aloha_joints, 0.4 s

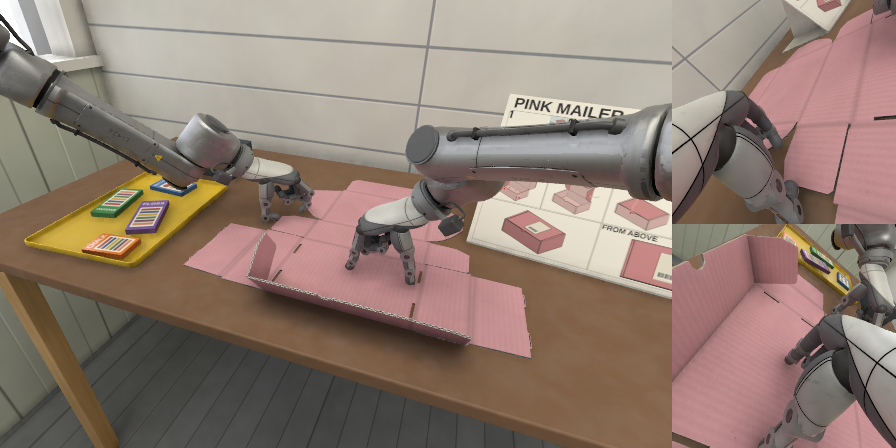R joints 56 46 -77 90 99 -42 -49, 610 -124 16, 1 1 -100, 2 100 1, 64, tips 9 -6 134, 16 101 137, 7 48 68, -11 46 61. L joints 60 40 -99 67 -10 2 93, 724 108 9, 14 -15 -98, -68 70 -20, 26, tips 15 -21 122, 17 -80 124, 7 -47 80, -11 -43 71. Torso joints 800. Base. Camera 122 -234 411, 79 31 -52, 38 -92 3
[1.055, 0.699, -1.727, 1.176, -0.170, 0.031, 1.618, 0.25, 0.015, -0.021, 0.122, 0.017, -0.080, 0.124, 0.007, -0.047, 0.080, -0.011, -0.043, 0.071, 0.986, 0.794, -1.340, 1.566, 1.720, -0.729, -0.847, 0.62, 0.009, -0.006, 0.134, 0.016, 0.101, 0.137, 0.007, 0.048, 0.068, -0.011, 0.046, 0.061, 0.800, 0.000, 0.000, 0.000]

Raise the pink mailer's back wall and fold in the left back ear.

[1.108, 0.723, -1.767, 1.233, -0.154, 0.007, 1.649, 0.25, 0.015, -0.022, 0.123, 0.017, -0.080, 0.124, 0.007, -0.048, 0.080, -0.011, -0.043, 0.071, 0.968, 0.783, -1.334, 1.538, 1.740, -0.731, -0.886, 0.48, 0.009, 0.007, 0.136, 0.016, 0.095, 0.138, 0.007, 0.049, 0.068, -0.011, 0.046, 0.061, 0.799, 0.000, 0.000, 0.000]
